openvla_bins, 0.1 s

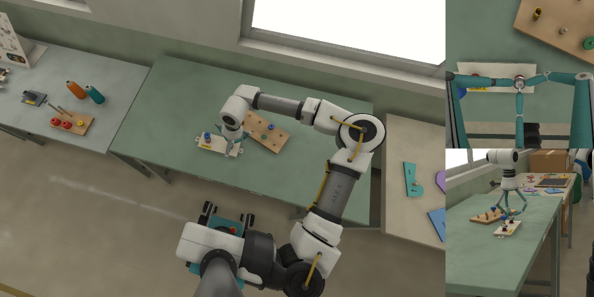R 37 -15 941, 0 36 93, 71 65 -25, 27, tips 0 -20 167, 17 9 167, -17 9 167. Camera 1804, 0 -36 -93

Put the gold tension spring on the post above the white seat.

134 116 127 128 128 128 39 128 128 128 128 128 128 128 128 128
